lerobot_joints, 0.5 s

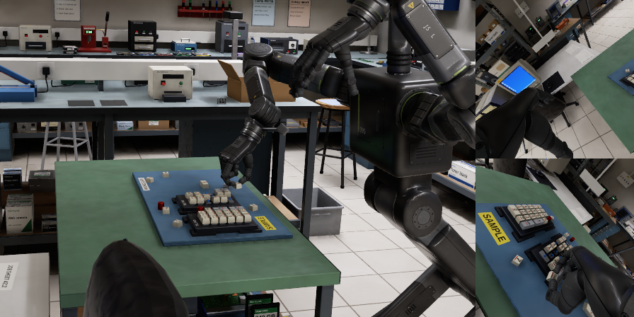R joints 110 44 -120 129 48 -55 79, 421 -113 56, -1 -1 -100, 93 38 -1, 4, tips 18 32 107, 18 60 109, 6 43 67, -9 40 59, -21 40 53. L joints 124 71 -68 90 88 -105 18, 418 443 412, 0 0 -100, -100 0 0, 96, tips 15 12 123, 21 -106 124, 4 -106 125, -13 -107 122, -28 -104 102. Torso joints 250. Base. Camera 909 1575 589, -27 -93 -25, -96 27 4
{"right_j1.pos": 110.3, "right_j2.pos": 44.4, "right_j3.pos": -120.0, "right_j4.pos": 128.8, "right_j5.pos": 48.5, "right_j6.pos": -55.4, "right_j7.pos": 78.7, "right_grip.pos": 5, "right_thumb_x.pos": 18.2, "right_thumb_y.pos": 32.1, "right_thumb_z.pos": 106.8, "right_index_x.pos": 18.2, "right_index_y.pos": 59.6, "right_index_z.pos": 108.5, "right_middle_x.pos": 6.5, "right_middle_y.pos": 43.5, "right_middle_z.pos": 66.6, "right_ring_x.pos": -9.4, "right_ring_y.pos": 40.0, "right_ring_z.pos": 59.3, "right_little_x.pos": -21.1, "right_little_y.pos": 39.9, "right_little_z.pos": 53.4, "left_j1.pos": 124.2, "left_j2.pos": 71.4, "left_j3.pos": -67.9, "left_j4.pos": 90.1, "left_j5.pos": 87.7, "left_j6.pos": -105.3, "left_j7.pos": 18.0, "left_grip.pos": 100, "left_thumb_x.pos": 15.1, "left_thumb_y.pos": 12.0, "left_thumb_z.pos": 123.1, "left_index_x.pos": 21.1, "left_index_y.pos": -105.7, "left_index_z.pos": 124.2, "left_middle_x.pos": 4.0, "left_middle_y.pos": -106.2, "left_middle_z.pos": 125.3, "left_ring_x.pos": -12.5, "left_ring_y.pos": -106.9, "left_ring_z.pos": 121.5, "left_little_x.pos": -28.1, "left_little_y.pos": -104.4, "left_little_z.pos": 102.2, "t1.pos": 249.9, "forward.pos": 0.0, "left.pos": 0.0, "turn_left.pos": 0.0}

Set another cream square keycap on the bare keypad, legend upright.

{"right_j1.pos": 114.7, "right_j2.pos": 38.7, "right_j3.pos": -126.5, "right_j4.pos": 106.5, "right_j5.pos": 91.3, "right_j6.pos": -27.5, "right_j7.pos": 12.3, "right_grip.pos": 0, "right_thumb_x.pos": 18.2, "right_thumb_y.pos": 37.8, "right_thumb_z.pos": 104.0, "right_index_x.pos": 19.5, "right_index_y.pos": 52.9, "right_index_z.pos": 105.5, "right_middle_x.pos": 6.5, "right_middle_y.pos": 44.0, "right_middle_z.pos": 63.0, "right_ring_x.pos": -9.9, "right_ring_y.pos": 40.5, "right_ring_z.pos": 57.2, "right_little_x.pos": -21.1, "right_little_y.pos": 41.0, "right_little_z.pos": 51.2, "left_j1.pos": 124.1, "left_j2.pos": 71.4, "left_j3.pos": -67.9, "left_j4.pos": 90.2, "left_j5.pos": 87.7, "left_j6.pos": -105.3, "left_j7.pos": 18.1, "left_grip.pos": 100, "left_thumb_x.pos": 15.1, "left_thumb_y.pos": 12.0, "left_thumb_z.pos": 123.1, "left_index_x.pos": 21.1, "left_index_y.pos": -105.6, "left_index_z.pos": 124.2, "left_middle_x.pos": 4.0, "left_middle_y.pos": -106.2, "left_middle_z.pos": 125.3, "left_ring_x.pos": -12.5, "left_ring_y.pos": -106.9, "left_ring_z.pos": 121.5, "left_little_x.pos": -28.1, "left_little_y.pos": -104.4, "left_little_z.pos": 102.2, "t1.pos": 250.9, "forward.pos": 0.1, "left.pos": 0.2, "turn_left.pos": 0.0}
